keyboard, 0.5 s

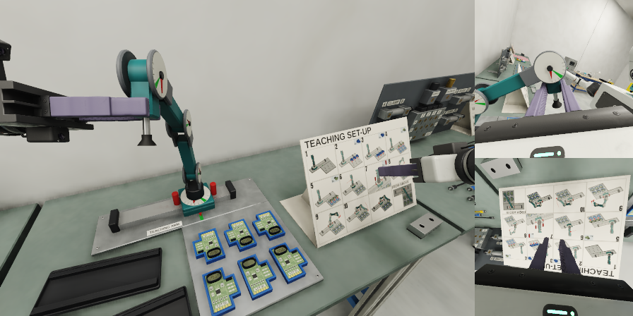R 389 314 414, -9 64 77, -99 0 -12, 26. L -132 105 284, 100 0 2, 2 -49 -87, 32. Base. Head -15 34. Camera 521, 0 55 83, 100 0 0

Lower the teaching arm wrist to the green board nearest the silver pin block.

L> d78 w19 q22 x32
